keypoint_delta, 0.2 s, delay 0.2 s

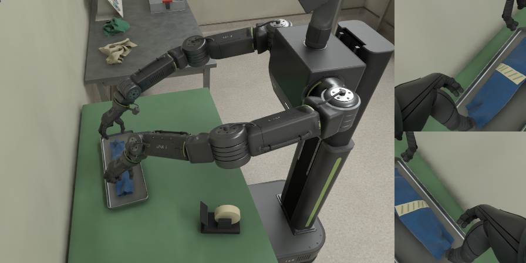R -342 836 841, 0 100 0, -89 0 -46, 50, tips 12 8 104, 20 71 105, 5 71 105, -8 34 56, -18 33 50. L -274 835 623, 0 100 0, 99 0 12, 50, tips 13 -8 105, 20 -71 105, 5 -71 105, -8 -34 56, -19 -34 49. Base. Camera 912, -1 70 71, 100 2 0

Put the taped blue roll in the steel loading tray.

R538421528499499499499499499t500500500i500500500m500500500r500500500l500500500 L544420488505501500496501498t500500500i500500500r500500500l500500500
